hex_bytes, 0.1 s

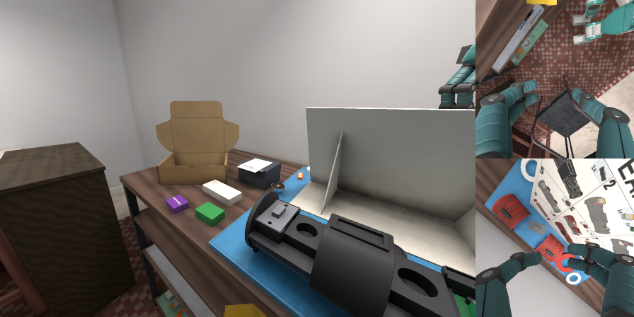R 471 23 341, -1 100 -1, -98 -1 -18, 35, tips 0 -26 129, 12 25 130, -12 25 130. L -297 98 112, 0 100 0, 1 0 -100, 53, tips 0 36 146, 12 -35 146, -12 -34 147. Base. Head -9 19. Camera 1082, 0 32 95, 100 0 0

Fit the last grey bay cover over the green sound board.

7E878192C7F57FB854B9C80080080080080080080080080080080080080080080093D800800800800800800800800800800800800800800
